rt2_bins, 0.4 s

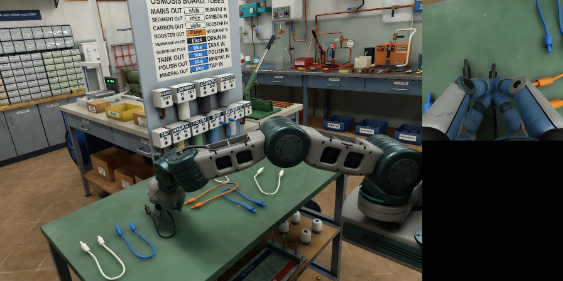R 590 451 39, 62 -24 -75, -75 -47 -47, 2, tips 0 -9 159, 10 0 160, 0 12 158, -13 0 158. Base. Camera -134 903 538, 69 -64 -34, -70 -71 -8

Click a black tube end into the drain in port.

0 122 126 141 128 128 128 255 128 130 127 124 128 126 128 124 126 133 128 126 128 128 128
